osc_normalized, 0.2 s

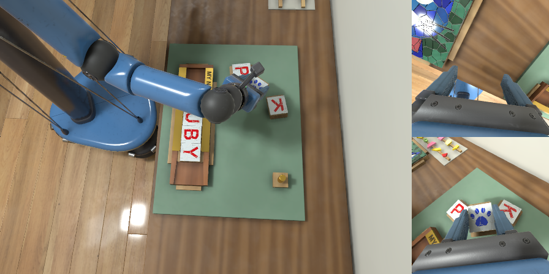R 581 -456 946, 61 41 -68, 57 -82 1, 51. L 527 -51 974, 10 -7 -99, 1 -100 7, 94. Base. Camera 370 -814 1733, 5 31 -95, 96 -29 -5

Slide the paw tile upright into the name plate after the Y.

[-0.280, -0.204, -0.004, 0.016, -0.003, -0.270, 0.11, 0.000, 0.000, 0.000, 0.000, 0.000, 0.000, -1.00, 0.000, 0.000, 0.000]
